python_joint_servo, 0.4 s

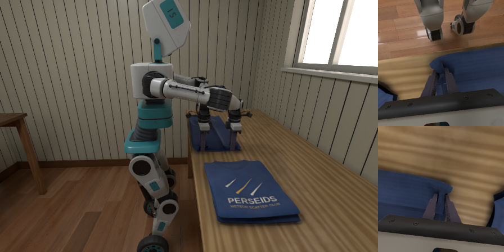R joints 84 38 -103 97 -95 70 64, 469 -160 16, 2 7 -100, -7 -99 -7, 24. L joints 81 -17 -103 82 -96 82 -83, 298 -146 15, -1 6 -100, 6 100 6, 24. Torso joints 362. Base. Camera 107 -1091 507, 11 93 -35, 99 -12 0
right.servo_j([1.470, 0.669, -1.793, 1.690, -1.662, 1.227, 1.109])
right.gripper.move(0.024)
left.servo_j([1.408, -0.298, -1.798, 1.427, -1.681, 1.429, -1.451])
left.gripper.move(0.024)
torso.move(0.362)
base.move(0.000, 0.000, 0.000)

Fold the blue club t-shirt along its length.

right.servo_j([1.456, 0.665, -1.788, 1.678, -1.655, 1.208, 1.099])
right.gripper.move(0.015)
left.servo_j([1.407, -0.296, -1.808, 1.422, -1.674, 1.440, -1.459])
left.gripper.move(0.017)
